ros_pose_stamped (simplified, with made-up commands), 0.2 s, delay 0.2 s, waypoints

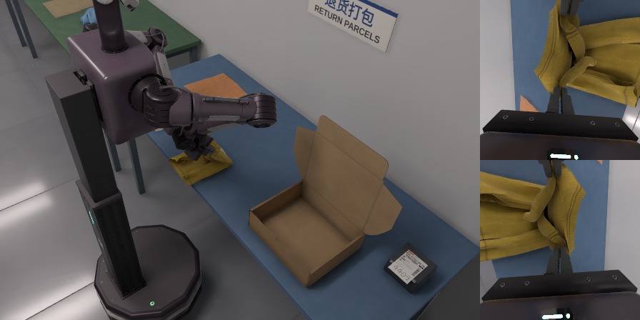R 334 -84 928, 67 12 -74, 74 0 67, 3. L 336 59 928, 66 -11 -74, -74 0 -67, 3. Base. Camera -325 -1075 2042, 45 55 -70, 79 -61 4
right_pose: {position: {x: 0.3340, y: -0.0844, z: 0.9279}, orientation: {x: 0.644, y: 0.674, z: 0.291, w: 0.215}}
right_gripper: {position: 0.0026}
left_pose: {position: {x: 0.3359, y: 0.0588, z: 0.9277}, orientation: {x: -0.646, y: 0.673, z: -0.288, w: 0.218}}
left_gripper: {position: 0.0034}
base: {forward: 0.0000, left: 0.0000, turn_left: 0.000}

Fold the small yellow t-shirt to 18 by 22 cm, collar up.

right_pose: {position: {x: 0.3099, y: -0.0835, z: 0.9052}, orientation: {x: 0.628, y: 0.659, z: 0.324, w: 0.258}}
right_gripper: {position: 0.0056}
left_pose: {position: {x: 0.3100, y: 0.0605, z: 0.9063}, orientation: {x: -0.629, y: 0.656, z: -0.327, w: 0.259}}
left_gripper: {position: 0.0007}
base: {forward: -0.0001, left: -0.0001, turn_left: 0.000}
